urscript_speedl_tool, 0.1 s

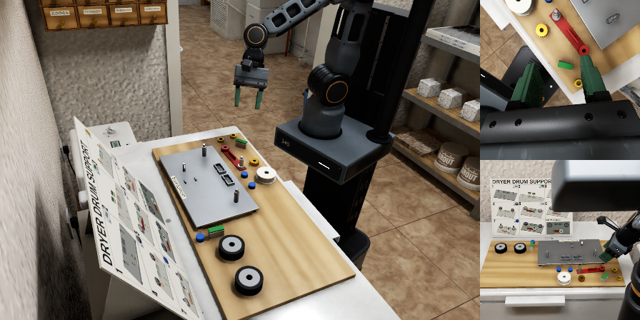R 50 485 969, -8 87 -49, -100 -7 4, 50. Camera 657, 3 58 81, 100 -6 0

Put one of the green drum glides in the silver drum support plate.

speedl(in_tool([-0.012, 0.010, 0.010, 0.02, -0.34, -1.13]), a=5)
rq_move(120)
